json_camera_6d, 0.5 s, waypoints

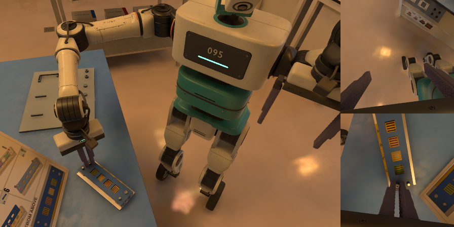R -275 163 778, -7 68 73, -82 38 -43, 9. L 297 40 575, -7 67 74, -86 -42 29, 128. Base. Camera 745, 7 -67 -74
{"right": {"position": [-0.275, 0.163, 0.778], "rotation": [0.569, 0.632, -0.525, -0.819, 0.379, -0.431], "gripper": 0.009}, "left": {"position": [0.297, 0.040, 0.575], "rotation": [-0.506, 0.612, -0.607, -0.859, -0.418, 0.294], "gripper": 0.128}, "base": [0.000, 0.000, 0.000]}

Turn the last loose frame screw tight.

{"right": {"position": [-0.275, 0.164, 0.779], "rotation": [0.542, 0.645, -0.539, -0.837, 0.358, -0.413], "gripper": 0.024}, "left": {"position": [0.297, 0.040, 0.575], "rotation": [-0.506, 0.612, -0.607, -0.859, -0.418, 0.295], "gripper": 0.128}, "base": [0.000, 0.000, 0.000]}
